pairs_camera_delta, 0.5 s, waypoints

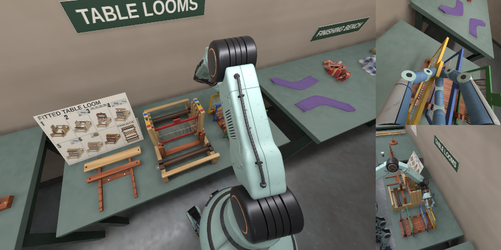R 251 -217 875, 72 14 68, 36 75 -55, 2, tips 0 -13 146, 5 5 145, -5 5 144. Base. Head -31 54. Camera 778, 0 -58 -81

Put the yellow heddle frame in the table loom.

position x=-25 y=-44 z=-90 rotation rx=+0.0 ry=-0.1 rz=+0.0 grip=+16 thumb thumb_x=+0 thumb_y=+23 thumb_z=-15 index index_x=-24 index_y=-16 index_z=-21 middle middle_x=+22 middle_y=-16 middle_z=-19
